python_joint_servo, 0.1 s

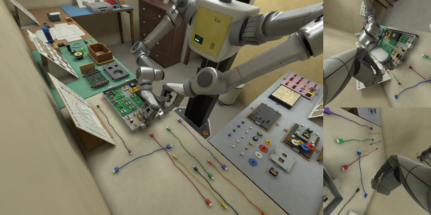R joints 45 22 -59 102 37 -48 -38, 637 110 150, 64 15 -75, -23 97 1, 5, tips 16 35 133, 18 64 135, 7 48 67, -11 47 60. L joints 118 70 -144 123 46 9 3, 596 197 297, 48 -7 -87, 14 99 1, 5, tips 16 -35 134, 17 -64 135, 7 -49 67, -11 -47 60. Torso joints 819. Base. Camera 896 491 760, -47 -48 -74, -77 63 7
right.servo_j([0.791, 0.380, -1.033, 1.780, 0.638, -0.846, -0.667])
right.gripper.move(0.005)
right.move_thumb(0.016, 0.035, 0.133)
right.move_index(0.018, 0.064, 0.135)
right.move_middle(0.007, 0.048, 0.067)
right.move_ring(-0.011, 0.047, 0.060)
left.servo_j([2.051, 1.225, -2.520, 2.153, 0.798, 0.149, 0.044])
left.gripper.move(0.005)
left.move_thumb(0.016, -0.035, 0.134)
left.move_index(0.017, -0.064, 0.135)
left.move_middle(0.007, -0.049, 0.067)
left.move_ring(-0.011, -0.047, 0.060)
torso.move(0.819)
base.move(0.000, 0.000, 0.000)

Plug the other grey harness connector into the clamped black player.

right.servo_j([0.784, 0.320, -1.060, 1.690, 0.586, -0.770, -0.708])
right.gripper.move(0.000)
right.move_thumb(0.020, 0.072, 0.116)
right.move_index(0.024, 0.026, 0.113)
left.servo_j([2.116, 1.179, -2.509, 2.187, 0.844, 0.102, 0.133])
left.gripper.move(0.000)
left.move_thumb(0.021, -0.075, 0.115)
left.move_index(0.025, -0.025, 0.113)
